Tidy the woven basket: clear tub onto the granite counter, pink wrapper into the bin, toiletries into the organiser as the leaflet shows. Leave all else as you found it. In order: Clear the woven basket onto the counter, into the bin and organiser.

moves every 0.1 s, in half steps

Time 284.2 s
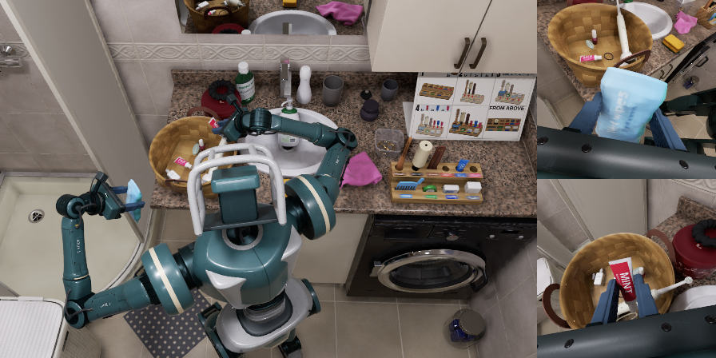C557 R454804495432562539549500587023e555809479 L393813434560562550564500423061e365828350

hold
hold
R500498500
hold
hold
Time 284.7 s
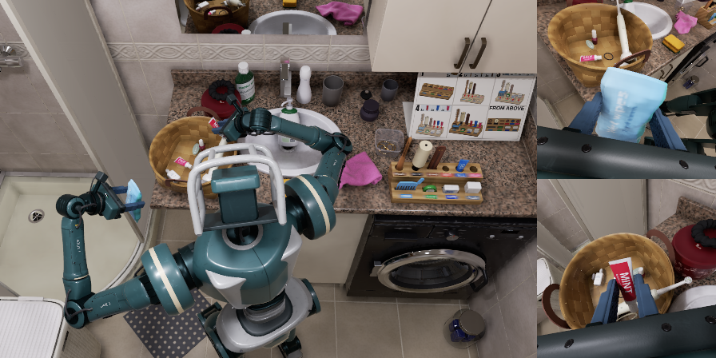C557 R454804495432562539550500587023e553813478 L393813434560562550564500423061e365828350

Re492512497
Re479530493
Re467544490
Re461546489
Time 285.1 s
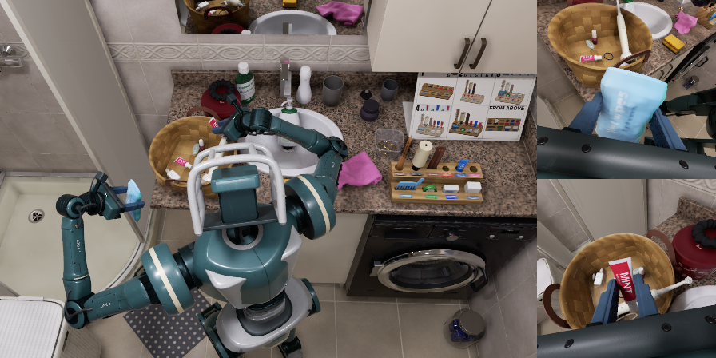C557 R454804495432562539549500587023e549818477 L393813434560562550564500423061e365828350

R504500502500502500500e467542488
R537514510502510502500e525526477
R576530519504516502500
R599536528504520504500
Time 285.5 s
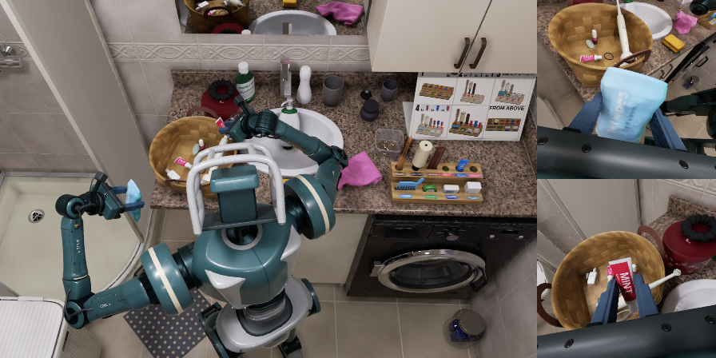C557 R462807498434561544555500584023e554824472 L393813434560562550564500423061e365828350

R601538530502522504500
R597538529502522502500
R597536529502520502500e590498420
R601536528504520502500e567518409
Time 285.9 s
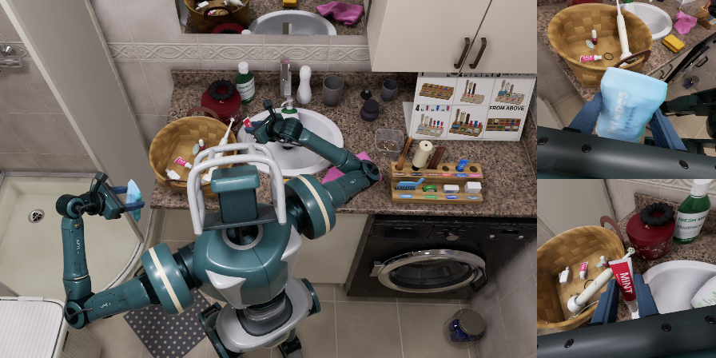C557 R483815504439558555567500574023e577824456 L393813434560562550564500423061e365828350

R604536524504522502500e548532401
R604532520504522504500
R607528516504524504500
R610524509504524502500
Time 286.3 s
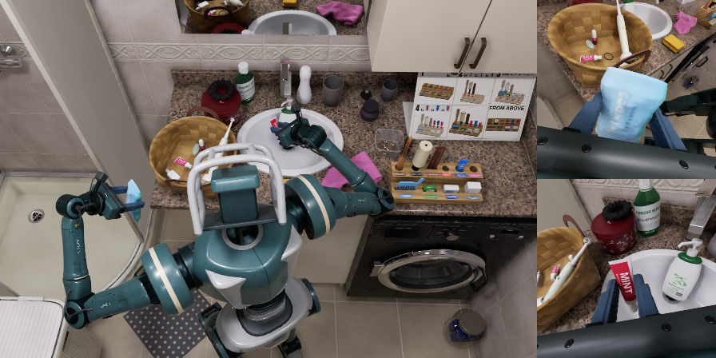C557 R506822509447554565578501563023e585832434 L393813434560562550564500423061e365828350

R612522503504524500500
R611520495504524500500
R610516489504524502500
R611514483504524502500
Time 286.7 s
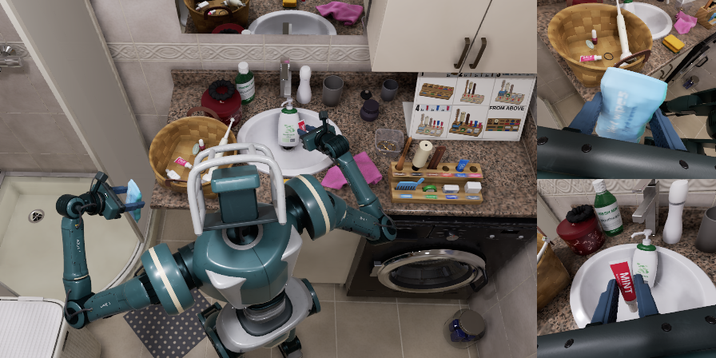C557 R530826508459552575588499548023e584838413 L393813434560562550564500423061e365828350

R609514477504524504500
R606514470505524505500
R603510464506524503500
R596506455504520502500e476498417
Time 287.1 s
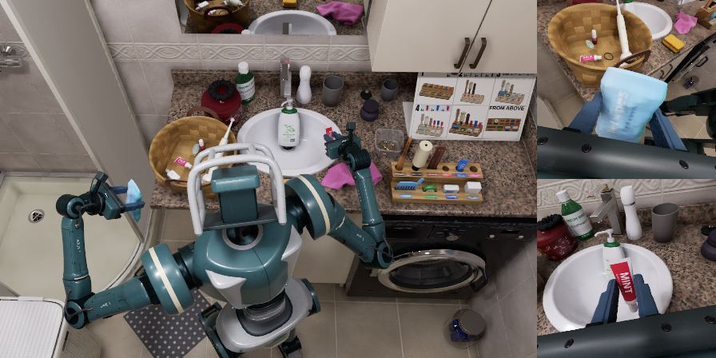C557 R554828502472548583595500532023e579841393 L393813434560562550564500423061e365828350

R589502446504516502500e475490419
R584498439504512500500
R580494433504508500500
R575492428504508500500
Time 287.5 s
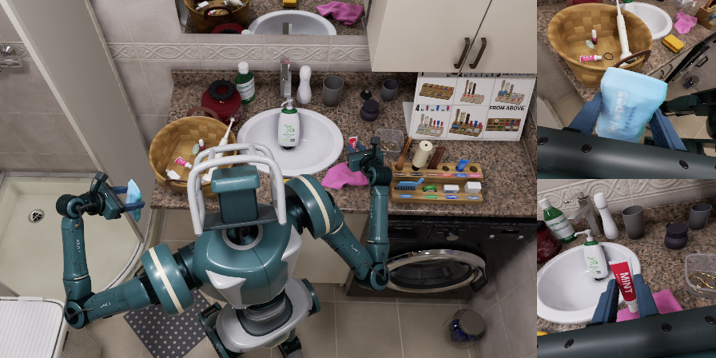C557 R573827489479545587597500523023e573838376 L393813434560562550564500423061e365828350

R573490426504508500500
R573488424504508500500
R575488426504506502500
R578490433504506502500
